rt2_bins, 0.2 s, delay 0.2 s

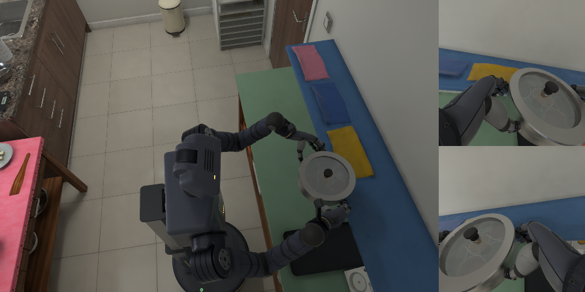R 528 -47 1289, 12 75 -65, 99 -16 0, 82, tips 3 2 123, 16 102 123, 2 96 125, -13 88 121, -28 91 109. L 517 134 1293, 18 -73 -65, -97 -24 1, 80, tips 6 -4 124, 15 -102 123, 2 -96 125, -13 -92 122, -27 -93 108. Base. Camera 136 -385 2378, 1 51 -86, 99 -12 -6

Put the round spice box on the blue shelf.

0 137 120 128 128 128 128 76 128 128 128 128 128 128 128 128 128 128 128 128 128 128 128 136 120 127 128 128 128 84 128 129 128 128 126 128 128 127 128 128 128 128 128 128 128 128 128 128
